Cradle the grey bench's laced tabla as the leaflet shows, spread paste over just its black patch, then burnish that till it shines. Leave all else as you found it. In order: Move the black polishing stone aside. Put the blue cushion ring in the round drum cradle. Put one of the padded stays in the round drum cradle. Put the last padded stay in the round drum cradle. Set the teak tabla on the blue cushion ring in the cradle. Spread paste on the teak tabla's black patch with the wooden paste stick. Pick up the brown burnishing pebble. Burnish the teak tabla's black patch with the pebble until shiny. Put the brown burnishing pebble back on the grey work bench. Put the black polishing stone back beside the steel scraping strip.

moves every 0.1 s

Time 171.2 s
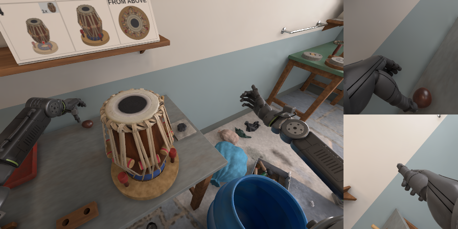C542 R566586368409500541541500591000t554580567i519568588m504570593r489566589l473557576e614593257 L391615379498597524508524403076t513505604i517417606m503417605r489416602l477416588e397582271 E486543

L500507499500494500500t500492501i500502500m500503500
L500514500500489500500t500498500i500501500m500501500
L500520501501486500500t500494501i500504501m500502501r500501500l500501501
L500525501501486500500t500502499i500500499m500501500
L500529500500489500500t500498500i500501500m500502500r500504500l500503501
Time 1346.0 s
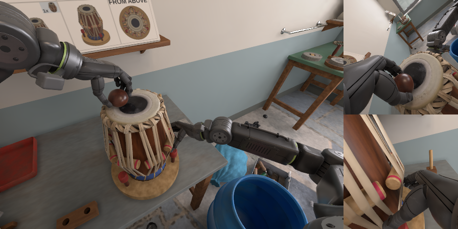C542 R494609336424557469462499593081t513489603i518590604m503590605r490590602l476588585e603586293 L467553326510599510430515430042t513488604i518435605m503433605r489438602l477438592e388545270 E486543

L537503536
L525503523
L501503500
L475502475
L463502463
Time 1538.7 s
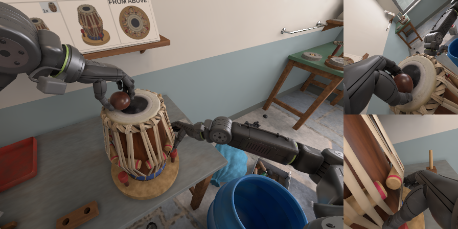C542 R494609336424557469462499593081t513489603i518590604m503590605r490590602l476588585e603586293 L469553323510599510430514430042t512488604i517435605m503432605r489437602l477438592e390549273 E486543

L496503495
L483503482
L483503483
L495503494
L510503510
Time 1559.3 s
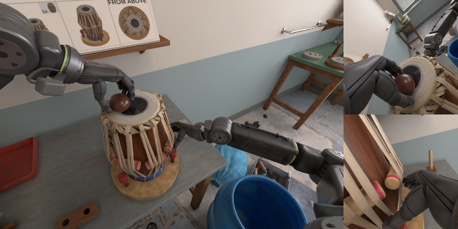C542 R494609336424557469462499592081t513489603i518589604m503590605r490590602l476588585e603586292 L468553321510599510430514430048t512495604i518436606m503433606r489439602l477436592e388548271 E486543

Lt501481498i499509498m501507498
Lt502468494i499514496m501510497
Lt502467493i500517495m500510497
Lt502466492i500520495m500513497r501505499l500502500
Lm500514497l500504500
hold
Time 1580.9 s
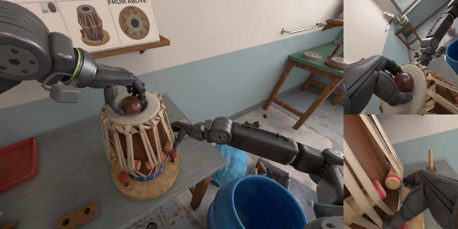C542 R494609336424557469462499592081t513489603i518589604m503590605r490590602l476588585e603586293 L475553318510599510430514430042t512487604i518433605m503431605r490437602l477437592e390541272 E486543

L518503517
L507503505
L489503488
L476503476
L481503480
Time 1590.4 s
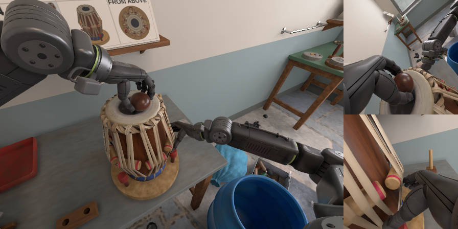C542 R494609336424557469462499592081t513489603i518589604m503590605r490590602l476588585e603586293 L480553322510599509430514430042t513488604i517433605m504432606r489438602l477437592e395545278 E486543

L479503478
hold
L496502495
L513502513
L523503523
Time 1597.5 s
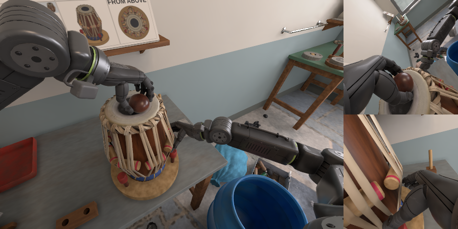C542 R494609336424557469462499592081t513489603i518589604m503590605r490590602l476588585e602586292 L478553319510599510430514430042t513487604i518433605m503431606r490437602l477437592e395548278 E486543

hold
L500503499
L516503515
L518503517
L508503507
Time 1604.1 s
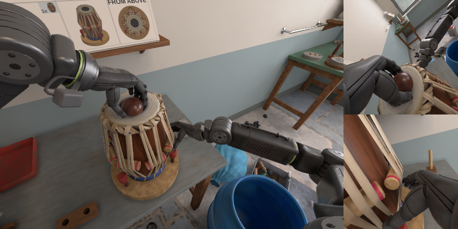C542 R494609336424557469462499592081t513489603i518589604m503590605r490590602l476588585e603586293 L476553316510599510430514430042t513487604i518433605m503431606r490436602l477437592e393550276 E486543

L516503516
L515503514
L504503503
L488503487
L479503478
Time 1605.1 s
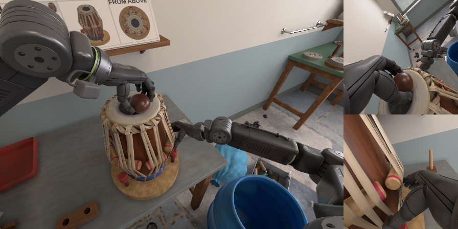C542 R494609336424557469462499592081t513489603i518589604m503590605r490590602l476588585e603586293 L481553321510599509430514430042t514487604i518433605m503431606r490437602l477437592e397550280 E486543

L490503489
L479502479
L480502480
L496503496
L513503512
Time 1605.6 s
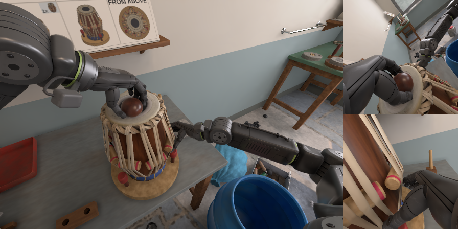C542 R494609336424557469462499592081t513489603i518589604m503590605r490590602l476588585e603586293 L477553317510599510430514430042t514487604i518433605m503431606r490436602l477437592e393551277 E486543

L517503516
hold
L495503495
L483503482
L487503486
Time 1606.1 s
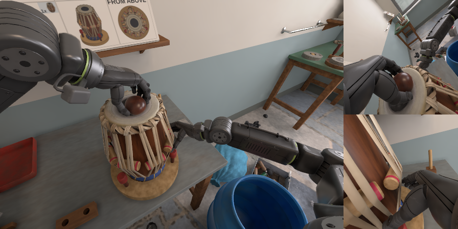C542 R494609336424557469462499592081t513489603i518589604m503590605r490590602l476588585e602586292 L477553317510599510430514430042t514486604i518433605m503431606r490436602l477437592e394551278 E486543

L497503496t500469490m501514497r500504499
L504503503
hold
hold
Lt501467490m501512497
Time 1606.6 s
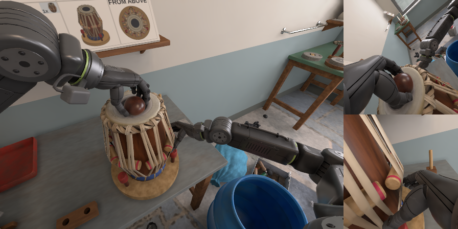C542 R494609336424557469462499592081t513489603i518589604m503590605r490590602l476588585e603586293 L478553318510599510430514430042t512488604i518435605m504432605r489437602l477437592e395551278 E486543

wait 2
Rt500501500 L501501500
L501500500t501474494i499513498m500509498r500502500e498495498
Lt500491499i499504500m500503500r500501500e498495498
Rt500501500 L500500500t500501500i500499500m500499500r500499500l500499500
Lt500501500i500499500m500499500r500499500l500498500
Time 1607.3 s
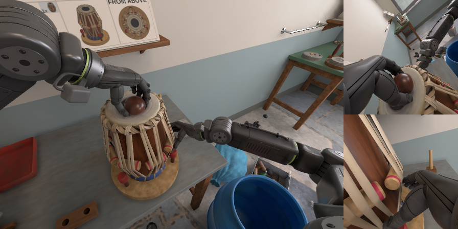C542 R494609336424557469462499592081t513490603i518589604m503590605r490590602l476588585e603586293 L478553318510599510430514430044t512489604i518434606m504431606r489437602l477437592e394549278 E486543

Rt500500501 Lt500501500i500498500m500498500r500498500l500497500
Lt500501500i500498500m500497500r500497500l500497500
Lt500506500i500494500m500494500r500493500l500493500
Lt500507500i500494500r500492500l500491500
Lt500504500i500496500m500498500l500492500
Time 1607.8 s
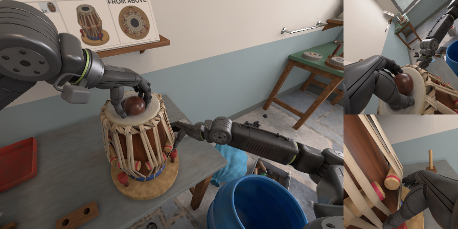C542 R494609336424557469462499592081t512490603i518589604m503590605r490590602l476588585e603586292 L478553318510599510430514430057t512496604i518427606m504425606r489429602l477427592e394549277 E486543

Lt500501500m500501500
Lt500498500
hold
Lm499501500
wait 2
L500498499e499497499
L500497499e497493497
hold
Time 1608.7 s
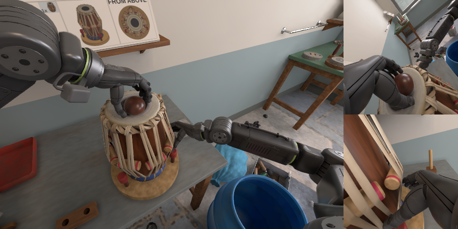C542 R494609336424557469462499592081t512490603i518589604m503590605r490590602l476588585e603586293 L478553318510599510430514430056t512495604i518427606m503427606r489427602l477426592e394548277 E486543

L499499499
hold
hold
Lt500496500i500502500m500503500r501503500l500501500
Lt500494500i500504500m500505500r501505500l500504500
Lm500505500r500505500l500503500
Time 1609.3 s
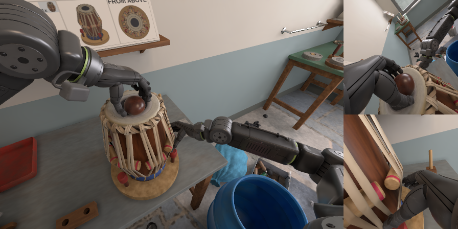C542 R494609336424557469462499592081t512490603i518589604m503590605r490590602l476588585e603586293 L478553318510599510430514430051t512492604i518428606m503429606r490429602l477429593e394547277 E486543

Lt500495500i500504500m500505500r500505500l499501499
L500499499t500501500i500504500m500506500r500505500l499498498
Lt500501500i500504500m500501500r500505500
Li500505500r500505500l500493498
Li500505500r500505500l500494499
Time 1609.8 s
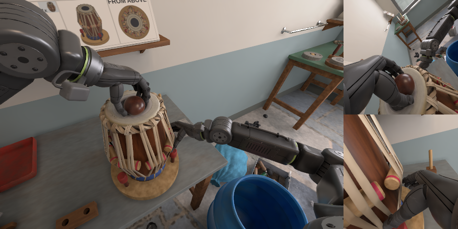C542 R494609336424557469462499592081t512490603i518589604m503590605r490590602l476588585e603586293 L478553318510599510430514430047t512493604i518434606m503432606r490437602l477429592e394547277 E486543

Lt500498500i500501499m500501499r500503500l500497500
Lt501485499i499506499m501505499l500501500
Lt502473495i499512497m501508498
Lt503465491i499517496m500510498r500504499l500502501
Lr500505499
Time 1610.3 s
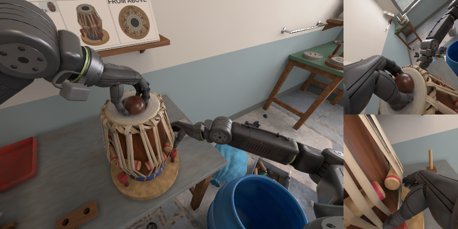C542 R494609336424557469462499592081t512490603i518589604m503590605r490590602l476588585e603586293 L478553318510599510430514430043t513489604i518435605m503433605r489439602l477426592e394547277 E486543

Lt502467491i499519496m500512497
Ll501500500
Lt501467491r501505499l500499500
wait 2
L499500499
L499502499501501499500
hold
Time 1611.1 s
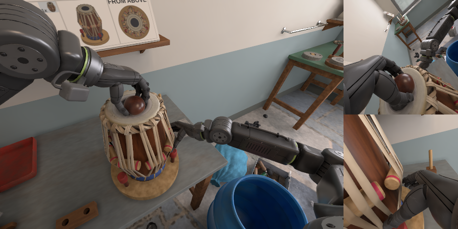C542 R494609336424557469462499592081t512490603i518589604m503590605r490590602l476588585e603586293 L478553318510599510430514430042t514489604i517435605m503434605r489440602l477426592e394547277 E486543

Lt500467491
L506503505
L517503515
L516503513
Rt501500500 L502503499t499466491i500518496
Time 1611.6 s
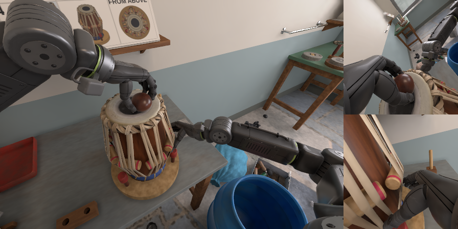C542 R494609336424557469462499592081t512490603i518589604m503590605r490590602l476588585e603586293 L482553322510599510430514430042t513490604i517436605m503434605r489440602l477426592e397547280 E486543

L485502484
L476503475500500500500
L484503483
L502503502
L516502516
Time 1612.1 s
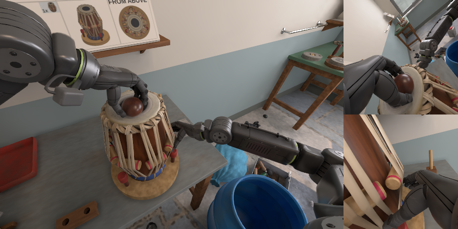C542 R494609336424557469462499592081t512489603i518589604m503590605r490590602l476588585e603586293 L478553318511599511430515431042t511489604i518436605m503433605r489439602l477426592e393548276 E486543

L519503519
L508503507
L490503489
L482503482
L486503485t503467491
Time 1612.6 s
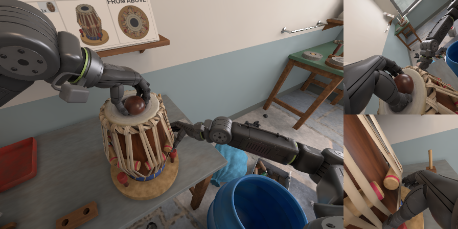C542 R494609336424557469462499592081t513489603i518589604m503590605r490590602l476588585e603586293 L477553317510599511430515430042t511489604i518436605m503433605r489439602l477426592e393548277 E486543

L500502499
L515502515
L518503517
L508503507
L491502490
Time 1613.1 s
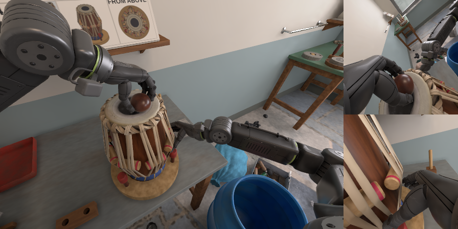C542 R494609336424557469462499592081t513489603i518589604m503590605r490590602l476588585e603586293 L481553320510599510430514430042t511490604i518436605m503434605r489439602l477426592e397548280 E486543

L477502477
hold
L497503497
L515502514t504466491m501511498
L525502522
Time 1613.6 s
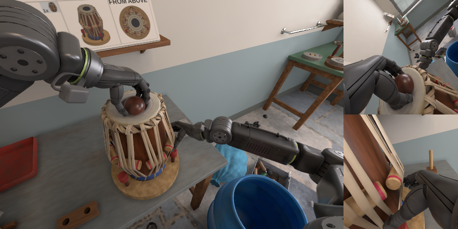C542 R494609336424557469462499592081t512489603i518589604m503590605r490590602l476588585e603586293 L479553319511599510430515430042t512490604i518437605m503434605r489440602l477426592e394549277 E486543

L516503514
L496503495
L482503482
L480503480
L492503491
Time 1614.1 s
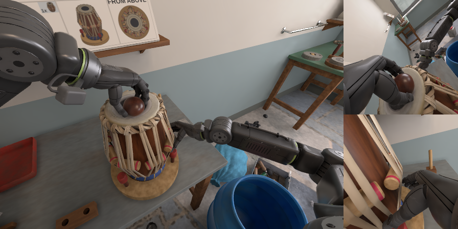C542 R494609336424557469462499592081t513489603i518589604m503590605r490590602l476588585e603586293 L477553317510599511430515430042t513489605i518436605m503433605r489439602l477426592e393549276 E486543

L509503509
L517503516
hold
L500503499t500466490
L484503484
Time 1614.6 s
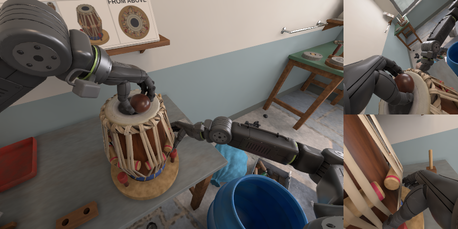C542 R494609336424557469462499592081t513489603i518589604m503590605r490590602l476588585e603586293 L480553320510599510430514430042t514489605i518436605m503433606r489439602l477426592e396548279 E486543

L481503481
L491503491
L507502507t501468491i499519495m500513497
L522503521
hold
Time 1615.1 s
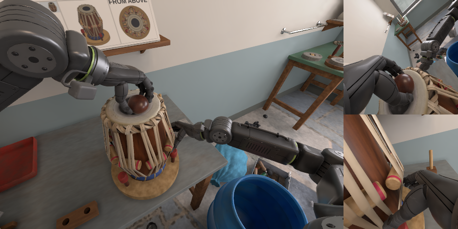C542 R494609336424557469462499592081t512489603i518589604m503590605r490590602l476588585e603586293 L481553321510599510430514430042t513490604i518436605m503434605r489440602l477426592e396549279 E486543

L502503501
L489503488
L487503487
hold
hold
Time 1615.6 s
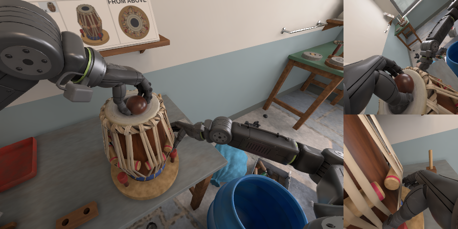C542 R494609336424557469462499592081t513489603i518589604m503590605r490590602l476588585e603586293 L479553318510599510430515431042t513490604i518436605m503434605r489440602l477426592e395549278 E486543

hold
L500502500
L508503507
L514503513499500501500
L505503504
L490503489
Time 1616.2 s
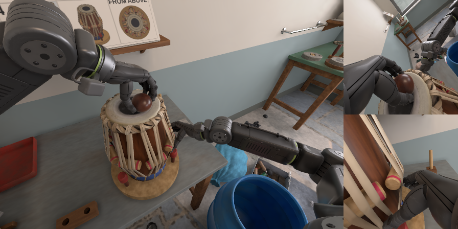C542 R494609336424557469462499592081t512489603i518589604m503590605r490590602l476588585e603586293 L482553321510599509429513430042t513490604i518437605m503434605r489440602l477426592e398548281 E486543

L480503479
L481503480
L497503497
L513503513t500467490i498517496m501511497
L517503517
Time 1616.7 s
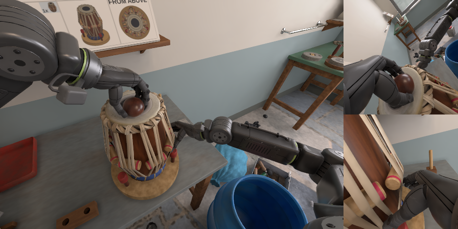C542 R494609336424557469462499592081t512489603i518589604m503590605r490590602l476588585e603586293 L478553318510599510429514430042t513490604i518437605m503434605r489440602l477426592e395549279 E486543

L511503510
L494503493
L482503481
L484503484
L496503496
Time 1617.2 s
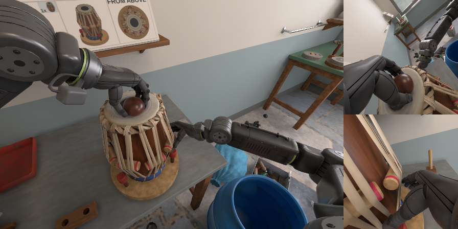C542 R494609336424557469462499592081t513489603i518589604m503590605r490590602l476588585e603586293 L477553316510599510430514430042t512489604i517436605m503433605r489439602l477426592e393549277 E486543

L513503512
L522503521
L513503512
L496503495
L480503479
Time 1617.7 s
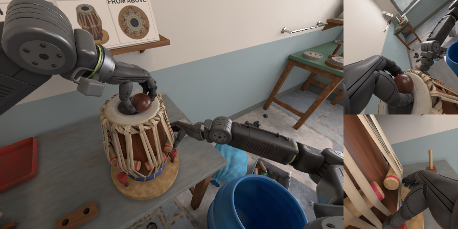C542 R494609336424557469462499592081t513489603i518589604m503590605r490590602l476588585e602586292 L481553320509599509429513430042t512489604i517436605m503433605r489439602l477426592e397549280 E486543

L475503475
L490503490
L510502510
L521503520
L519503518
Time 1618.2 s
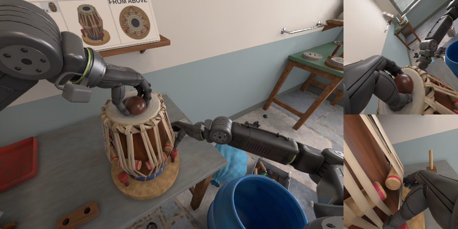C542 R494609336424557469462499592081t512489603i518589604m503590605r490590602l476588585e603586293 L480553319510599509429514430042t511490604i517436605m503434605r489439602l477426592e396549280 E486543

L501503500
L485503485t502467492
L482503482
L489503488
L505503505
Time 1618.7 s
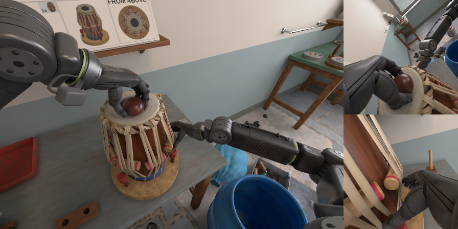C542 R494609336424557469462499592081t513489603i518589604m503590605r490590602l476588585e603586293 L477553316510599510429514430042t512489604i517436605m503433605r489439602l477426592e394550277 E486543

L517503516
L514503514
L503503502t503466491i500516497r501506498
L487503486
L478503478
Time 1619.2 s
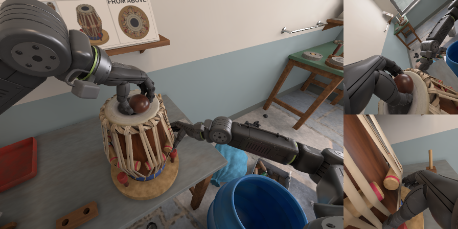C542 R494609336424557469462499592081t513489603i518589604m503590605r490590602l476588585e602586292 L480553319510599510429513430042t512489604i518436605m503433605r489439602l477426592e396550279 E486543

L487503486i499518496r501506499
L503503503
L519503518
L523503522
L509503508
